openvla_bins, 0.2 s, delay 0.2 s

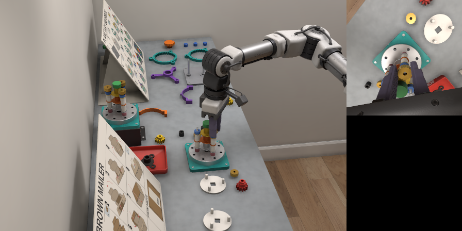R 124 43 1408, 2 84 55, -41 51 -76, 24. Base. Camera 1740, -3 -83 -55

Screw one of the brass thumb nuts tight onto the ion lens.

126 128 128 130 199 175 34 128 128 128
